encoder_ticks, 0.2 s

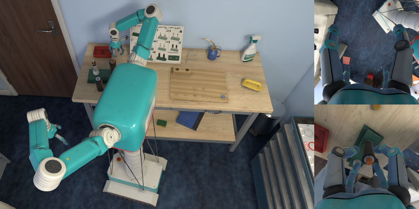R joints 41 122 -60 128 105 -62 -71, 262 -503 237, 0 0 -100, -1 100 0, 46, tips 0 -30 123, 30 0 123, 0 29 123, -29 0 123. L joints 149 91 -128 133 -57 80 -35, 291 308 392, 0 1 -100, 1 -100 -1, 126, tips 0 73 123, 73 0 123, 0 -73 123, -73 0 123. Torso joints 597. Base. Camera -327 734 1552, 12 -55 -83, -97 -26 3
2510,3437,1365,3500,3245,1345,1237,46,0,-30,123,30,0,123,0,29,123,-29,0,123,3743,3080,591,3561,1402,2962,1652,126,0,73,123,73,0,123,0,-73,123,-73,0,123,597,0,0,2048

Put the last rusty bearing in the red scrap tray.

2542,3320,1448,3441,3225,1226,1311,46,0,-30,123,30,0,123,0,29,123,-30,0,123,3743,3079,591,3560,1402,2961,1652,126,0,73,123,73,0,123,0,-73,123,-73,0,123,597,0,0,2048
